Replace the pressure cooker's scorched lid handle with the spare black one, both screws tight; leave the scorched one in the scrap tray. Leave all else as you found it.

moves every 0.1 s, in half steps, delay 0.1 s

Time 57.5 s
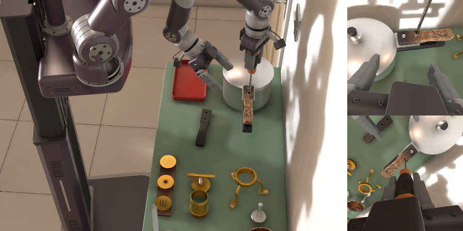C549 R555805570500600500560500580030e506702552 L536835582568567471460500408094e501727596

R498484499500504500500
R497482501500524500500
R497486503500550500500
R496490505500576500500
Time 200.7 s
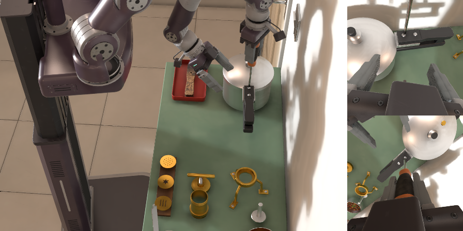C549 R555805577500600499557500582030e506704556 L536835581568567471460500408093e508728593

R496508498501592498500
R498508499501616498500
R498508499500620500500
R498508499500620500500
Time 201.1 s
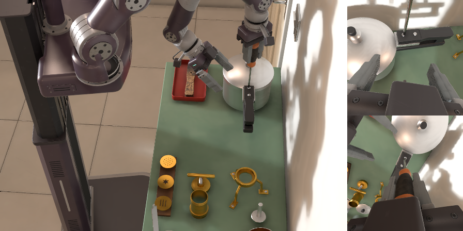C549 R555805577500600500591500542030e506704556 L535835581568567471460500408093e508728593

R496508498500620500500 L500498500
R496508498501622498500
R496508498498620499500
R496508500498620499500
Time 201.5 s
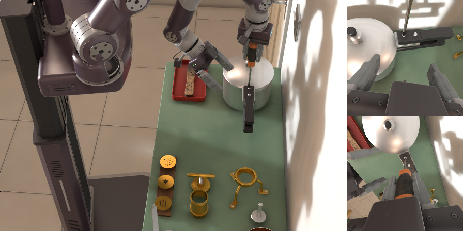C549 R555806577500600501591500458030e506704556 L536835581568567470460500408093e508728593

R496506500500620500500
R496502500502620501500
R496502500502622501500
R495502502500620500500
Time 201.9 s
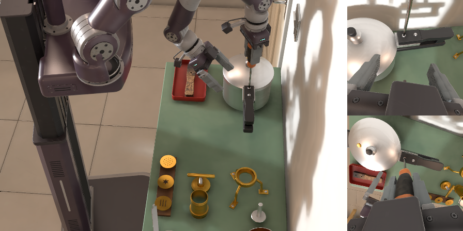C549 R555806577500600500527500404030e506704556 L536835581568567471460500408093e508728593

R497502503500620500500
R497500501502618501500
R498500499502620501500
R498500499502622501500
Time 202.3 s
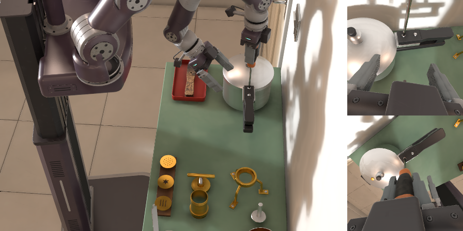C549 R555806578500600500444500417030e506704557 L536835581568567471460500408093e508728593

R497500501500618500500
R497500501500620500500
R498500499500620500500
R498500499500620500500
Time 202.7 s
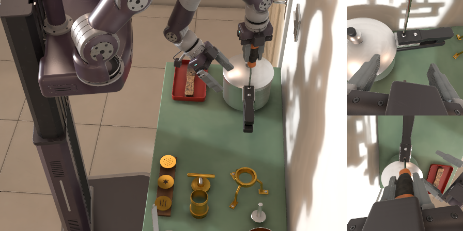C549 R555806578500600500400500490030e506704557 L536835581568567471460500408093e508728593

R498500499500612500500
R496500498500568500500
R496500498500526500500
hold
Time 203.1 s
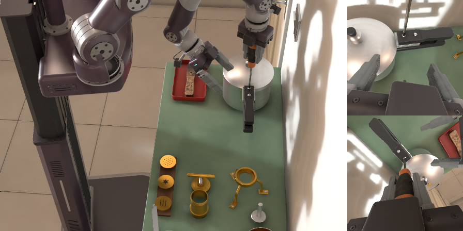C549 R555806578500600500420500559030e506704556 L536835581568567471460500408093e508728593

hold
R497494501
R497488501500492500500
R496486500500452500500
R496492500500408500500
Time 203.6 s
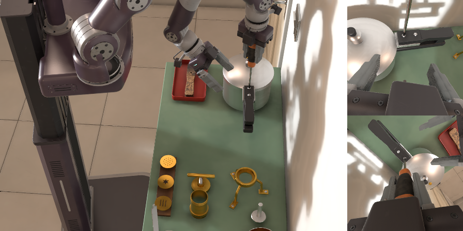C549 R555806578500600500419500559030e506704556 L536835581568567471460500408093e508728593

R496496500499386502500
R497498501499382502500
R497498501500382500500
R496498500500382500500
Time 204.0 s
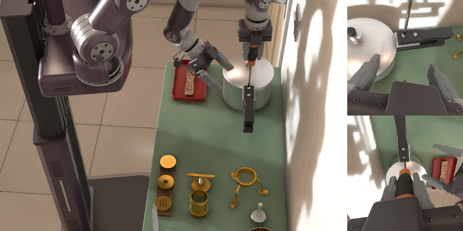C549 R555805578500600500401500488030e506703556 L536835581568567471460500408093e508728593

R496498498500384500500
R496498498500384500500
R496498498500382500500
R496498498499382502500
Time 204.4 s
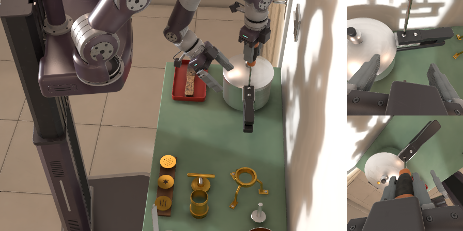C549 R555805578500600500445500416030e505703556 L536835581568567471460500408093e508728593

R496498498499380502500
R496498498500382500500
R498496499500382500500
R499496497500382500500
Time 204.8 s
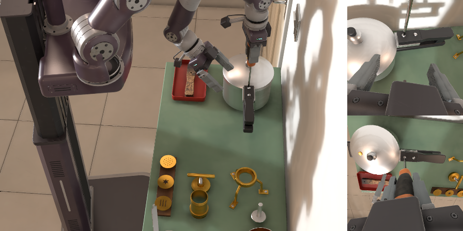C549 R554805577500600500529500404030e505703556 L536835581568567471460500408093e508728593

R499498497500382500500
R498498499500382500500
R498498499500382500500
R498498499500382500500
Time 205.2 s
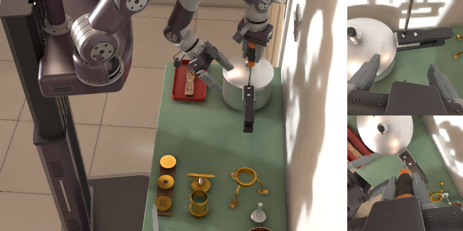C549 R555805577500600500592500460030e506703556 L536835581568567471460500408093e508728593

R500498500500382500500
R500498500500380500500
R499498502501382498500
R499498502501390498500
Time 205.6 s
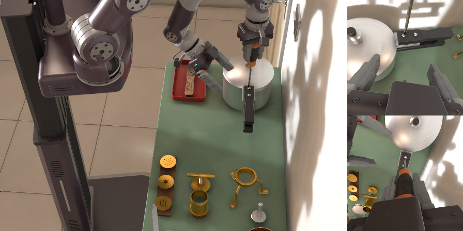C549 R555805577499600500590501544030e506703556 L536835581568567471460500408093e508728593

R497504501500430500500
R498512499500482500500
R498510499501544498500
R496508498501592498500
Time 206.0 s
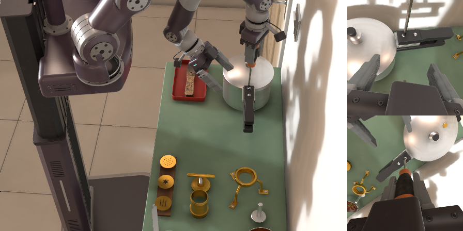C549 R555806577500600500557500582030e506704556 L536835581568567471460500408093e508728593

R498508499500614500500
R498508499500620500500
R496508498498622499500
R496508498498622499500
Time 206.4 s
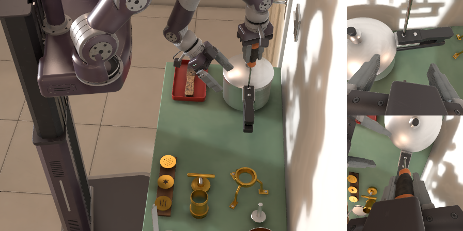C549 R555806577500600501597500523030e506704556 L536835581568567471460500408093e508728593

R496508498498618499500
R494508498498622499500
R494508498500622500500
R494508498500622500500
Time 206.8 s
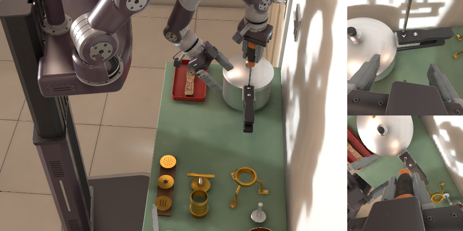C549 R555806577500600500580500440030e506704556 L536835581568567470460500408093e508728593

R496508498499622502500
R496508500499622502500
R494508499499620502500
R494508499499620502500
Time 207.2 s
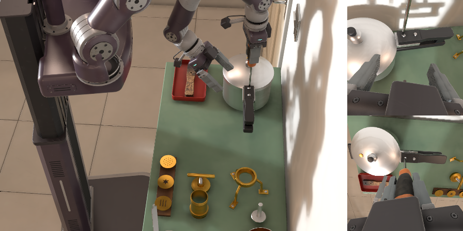C549 R555806578501600501505500400030e506704556 L536835581568567471460500408093e508728593

R494508499499620502500
R496508500501622503500
R496508498502620501500
R496508498502612501500
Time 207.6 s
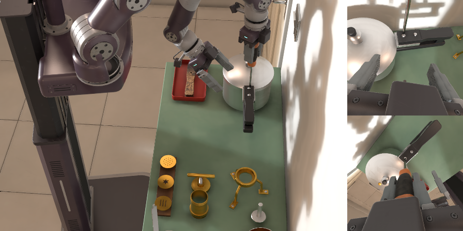C549 R555806578501600500427501431030e506704557 L536835581568567471460500408093e508728593

R494508498502572501500
R494508498501528503500
hold
hold
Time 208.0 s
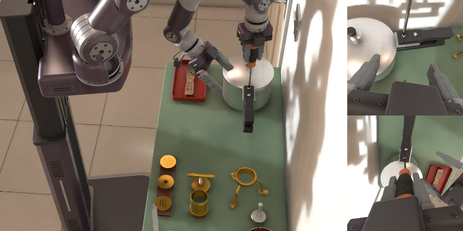C549 R555806578500600500403500477030e506704556 L536835581568567471460500408093e508728593

R496504500500536500500
R497504501500570500500
R498504499500584500500
R498504499500578500500
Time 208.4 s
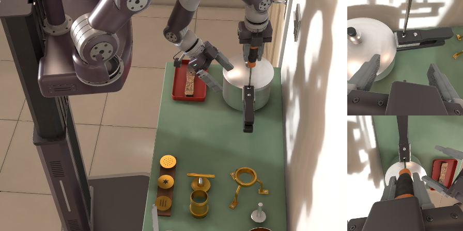C549 R555806578500600500400500502030e506704556 L536835581568567471460500408093e508728593

R496504498500550500500
R496504498500520500500
R496504498500506500500
hold
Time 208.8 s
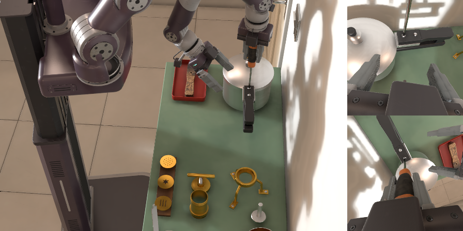C549 R555806578500600500407500537030e506704556 L536835581568567471460500408093e508728593

hold
R496496500
R496488500500492500500
R496488500500454500500
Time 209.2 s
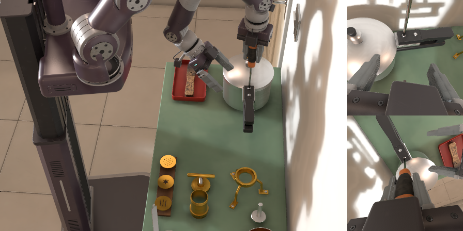C549 R555806578500600500407500538030e506704556 L536835581568567471460500408093e508728593

R496492500500414500500
R496496500499394502500
R496498500499390502500
R498498499500388500500
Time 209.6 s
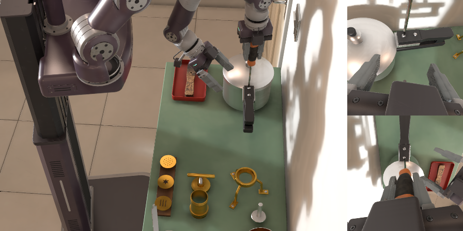C549 R555805578500600500403500477030e506703556 L536835581568567471460500408093e508728593

R498498499500388500500
R496498498500390500500
R496498500500396500500
R496506500500434500500
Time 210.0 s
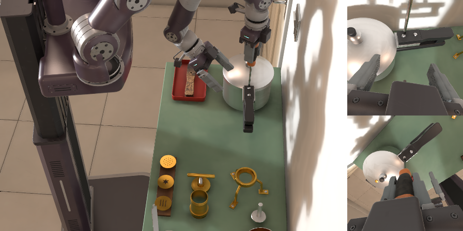C549 R555805578500600500450500413030e506703556 L536835581568567471460500408093e508728593

R496512500500478500500
R498510499500520500500
R498508499500548500500
R498508499500562500500
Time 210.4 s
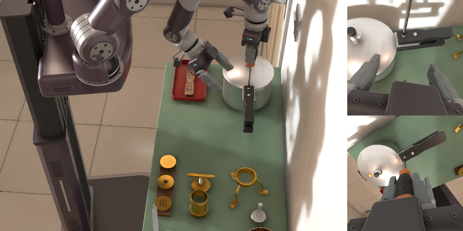C549 R555806578500600500458500409030e506704556 L536835581568567471460500408093e508728593

R497504501499564502500
R496504500500564500500
R496504500500558500500
R496504500500538500500
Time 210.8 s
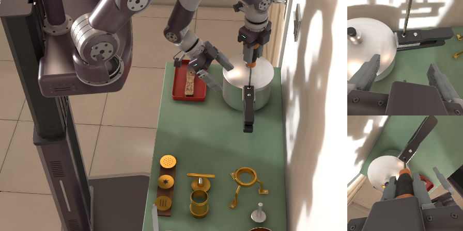C549 R555806578501600500423500437030e506704556 L536835581568567471460500408093e508728593

hold
R496502498502504501500
hold
hold
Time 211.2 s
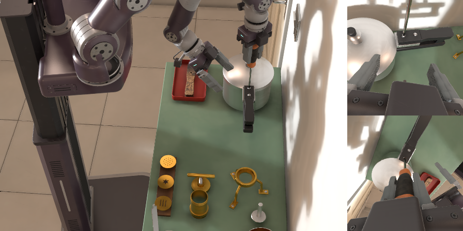C549 R555806578500600500416500446030e506704556 L536835581568567471460500408093e508728593

R497502501500536500500
R497502501500570500500
R497502501500582500500
R498502499500580500500
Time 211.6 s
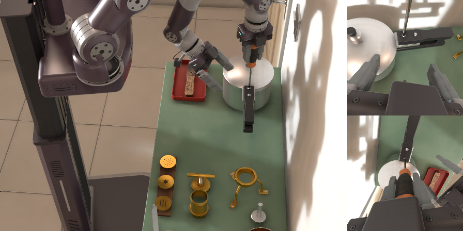C549 R555806578501600500403500474030e506704556 L536835581568567471460500408093e508728593

R498502499500552500500
R496502498502522501500
hold
hold
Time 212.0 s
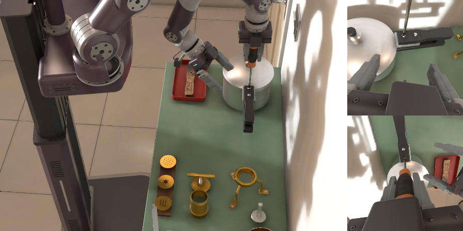C549 R555806578500600500400500503030e506704556 L536835581568567471460500408093e508728593

R496502500499492502500
R496500500499482502500
R496492500500484500500
R496480500500492500500
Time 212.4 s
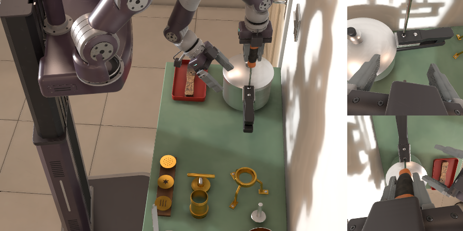C549 R555806578500600500400500495030e506704556 L536835581568567471460500408093e508728593

R494462498499490502500
R490450493499478502500
R480458487500448500500
R473474482500420500500
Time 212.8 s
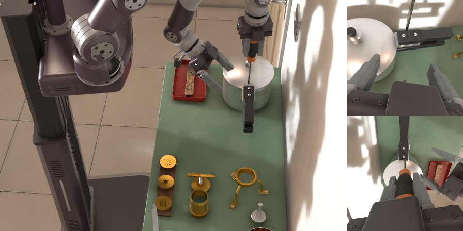C549 R554799577500600500402500481030e504700555 L536835581568567470460500408093e508728593

R467486480500408500500
R468488478499404502500
R468488478499404502500
R466488477499402502500 L498496499499500497494
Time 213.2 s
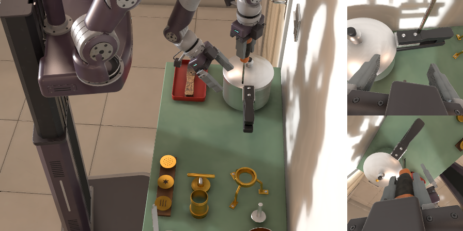C549 R548796572500600500436500424030e499694552 L536835581568567470460500408093e508728593

R466488479500404500500 L491486492496502490500
R466488479500404500500 L484474482492504479487
R466488477500404500500 L475462472484510467500
R466488477499402502500 L468450462479514456485
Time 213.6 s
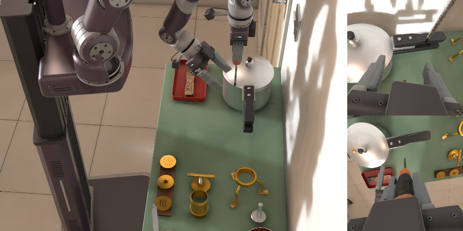C549 R541794568500600501501501400030e495689549 L534832579574559466458500409073e507730591

R467488480499404502500 L463442460475514452500
R469488480498410499500 L463440460475514452490
R477490483500430500500 L468450467478512460500
R483494488500452500500 L475464476482510471500
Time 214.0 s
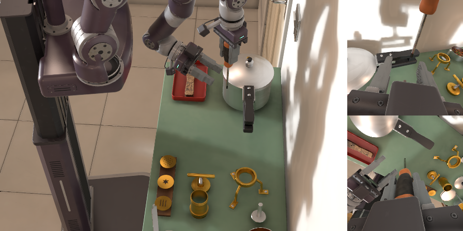C549 R535792563500600500563500422030e490685547 L527820571583527451449500414048e503741585

R486496492500464500500e496498498 L482472481486508477496e470522505
R489494495498472499500 L485476485489508480500e457508514
R490494498498478499500e499496502 L484480491491506485500e461504516
R492496499500486500500 L489488495493504491500e476502509
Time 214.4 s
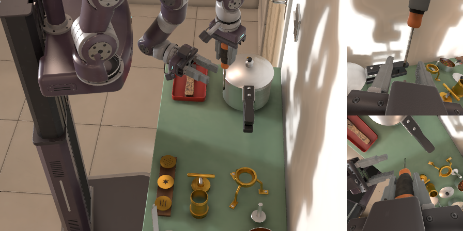C549 R533791561500600500580500440030e488683545 L524814567583509445445500417044e497745585

L494494498
L498498499500500500500
hold
L497498501
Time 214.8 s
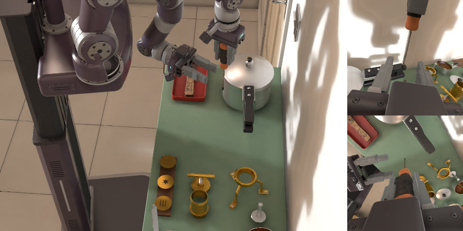C549 R532791561500600500583500444030e488682545 L523814566583506444444500417044e494746586

hold
L507492494
Re500502500 L522486483500500500493e497476501
L533482475e497470501
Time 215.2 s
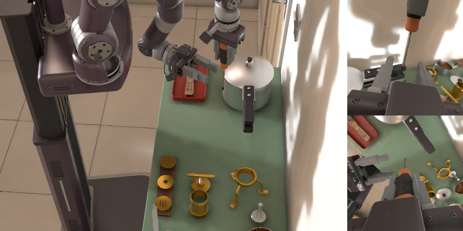C549 R532791561500600500583500444030e488682545 L524813565583506444444500417042e494745586

L536484472500500500492
L533490475
L525496482
L513498490
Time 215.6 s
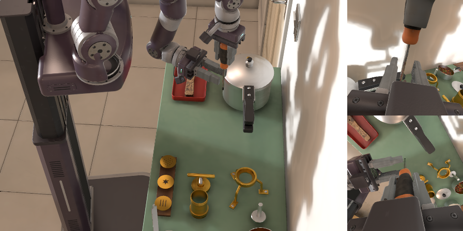C549 R532791561500600500583500444030e488682545 L532810560583505444444500417029e494740585

L503498499
hold
L497498501
L497498501500500500470
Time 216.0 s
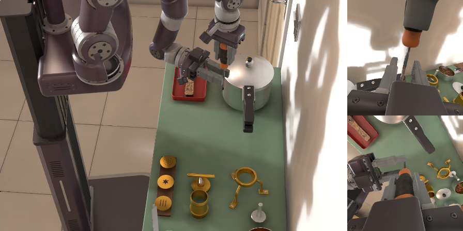C549 R532791561500600500583500444030e488682545 L533810559583506444444500417029e494739585

hold
hold
hold
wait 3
R497498501500498500530
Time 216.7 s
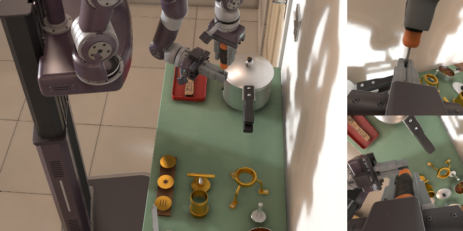C549 R532791561500600500583500444030e488682545 L533810559583506444444500417005e494739585

hold
hold
hold
hold
R497480501
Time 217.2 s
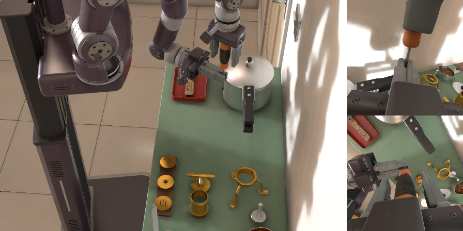C549 R532791561500600500583500444060e488682545 L533810559583506444444500417005e494739585

R497452501
R497434488
R493432466
R489456434498498499500 L494512499498500506500
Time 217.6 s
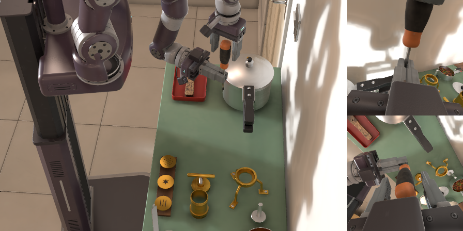C549 R532783560500600500583500445060e484678543 L533810559583506444444500417005e494739585

R485492402 L492532499495500513500
R485514383 L482548497486498533500
R485520376 L469554496476496557500
R485520376 L460554496469492572500
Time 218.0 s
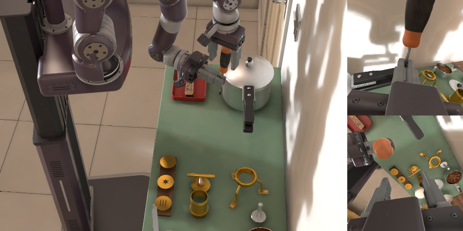C549 R530779542500600501584500445060e479675535 L531816559582512444445489417005e494742584

R480520378497502501500 L456556496470488576500
R481518386 L453556497472482575500
R484516391 L452556499475476574500
R488514412 L452554499479470574500
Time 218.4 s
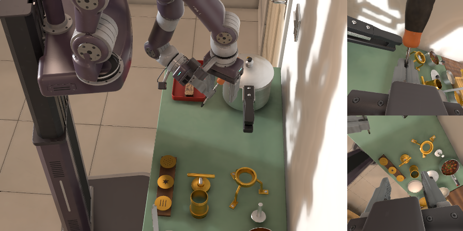C549 R527783516500600501583501445060e480676524 L523829558572542445470447420005e492737581

R490510441498502499500 L455552498482466573500
R494504469 L452554499485460572500
R496500490 L452552501491458568500
L451550503495454563500
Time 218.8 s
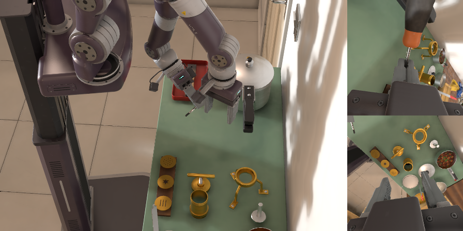C549 R526786502500600501583500444060e481677517 L514841557554570454523434428005e490732577

L451550503500450561500
R497498501 L450550500503446558500
L449550502510444554500
L449548502513440551500
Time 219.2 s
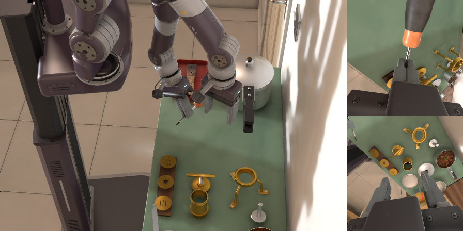C549 R526786502500600500583500444060e481677517 L504852557532589469572456447005e488731572

L451546503518440545500
L455550505523442538500
L456558505525446533500
L468558504517462522500
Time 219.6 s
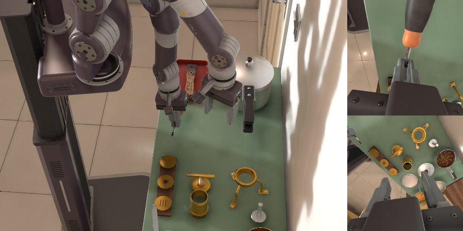C549 R526786502500600500583500444060e481677517 L494864557509599491598489482005e485737567

L482556501507482509500
L495542502
L498524504
L500508500
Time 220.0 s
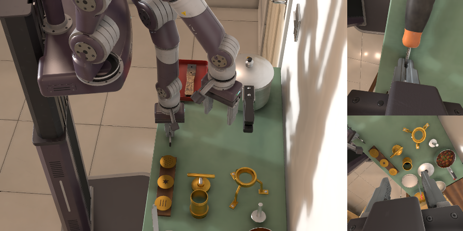C549 R526786502500600500583500444060e481677517 L490876558500600500600500500005e484749565

L499502502500500500525
hold
hold
hold
